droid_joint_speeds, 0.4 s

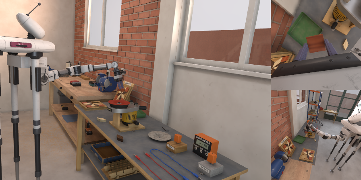R joints -4 98 81 57 81 81 18, 852 -360 284, 10 -36 -93, -95 -30 1, 56. Torso joints 683. Base. Camera -714 -1530 646, 83 53 -19, 55 -83 9

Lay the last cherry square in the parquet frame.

[-0.57, -0.06, 0.04, 0.42, 0.08, -0.12, -0.31, 0.59, 0.000, 0.000, 0.000, 0.000]
